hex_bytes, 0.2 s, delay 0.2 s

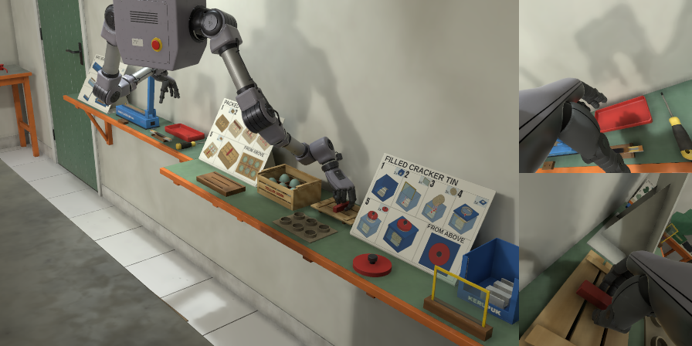R 313 921 2013, 0 100 -1, 63 -1 -77, 30, tips 15 24 124, 22 69 125, 5 69 125, -11 40 66, -27 38 60. L -428 727 2802, 0 100 0, -52 0 -86, 96, tips 15 12 123, 26 -105 124, 5 -106 125, -16 -106 122, -40 -102 103. Base. Camera 956, 0 37 93, 100 0 0

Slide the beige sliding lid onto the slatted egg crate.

800800800800800800D5680181C8007FC7D68018007D8800800800800800800800800800800800800800000800800800800800800800800800800800800800800800800800800
